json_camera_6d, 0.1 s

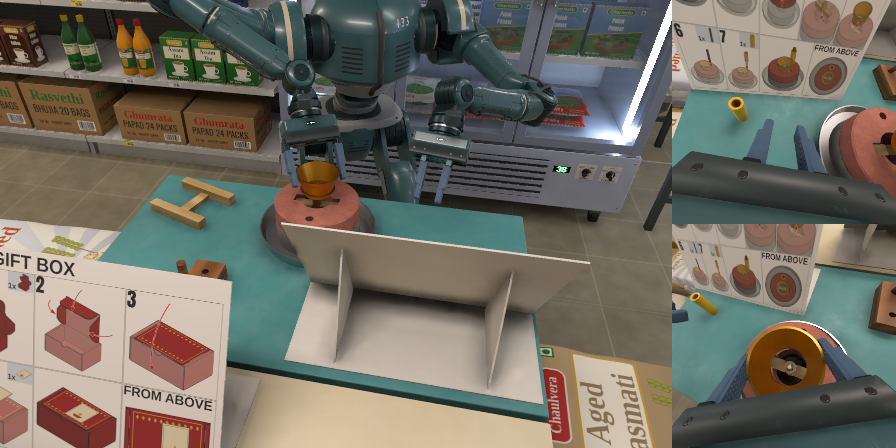R -35 -95 1044, 20 98 -5, -94 18 -28, 91. L 180 -56 1007, -26 96 -7, -93 -23 29, 30. Base. Camera 722, 0 -79 -62
{"right": {"position": [-0.035, -0.095, 1.044], "rotation": [0.266, -0.101, -0.959, -0.943, 0.181, -0.280], "gripper": 0.091}, "left": {"position": [0.180, -0.056, 1.007], "rotation": [-0.262, -0.143, -0.955, -0.930, -0.229, 0.289], "gripper": 0.030}, "base": [0.000, 0.000, 0.000]}

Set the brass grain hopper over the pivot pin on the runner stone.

{"right": {"position": [-0.035, -0.091, 1.047], "rotation": [0.266, -0.105, -0.958, -0.943, 0.180, -0.281], "gripper": 0.074}, "left": {"position": [0.180, -0.056, 1.007], "rotation": [-0.262, -0.143, -0.955, -0.930, -0.229, 0.289], "gripper": 0.030}, "base": [0.000, 0.000, 0.000]}
